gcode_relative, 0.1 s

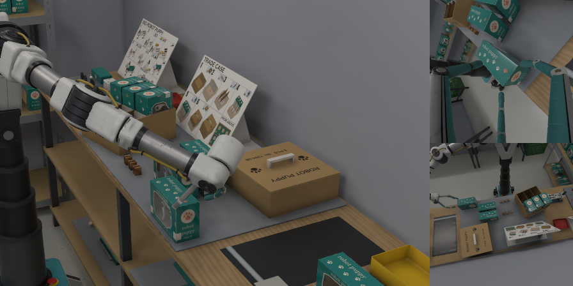R 409 -581 166, -4 71 -70, 5 -70 -71, 97, tips 0 -55 199, 48 28 199, -48 27 200. Base. Camera -202 -2076 1044, 38 83 -41, 91 -41 1

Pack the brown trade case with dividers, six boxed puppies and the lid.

G91 G1 X0.0 Y0.0 Z0.0 A0.0 B0.0 C0.0 S97.0
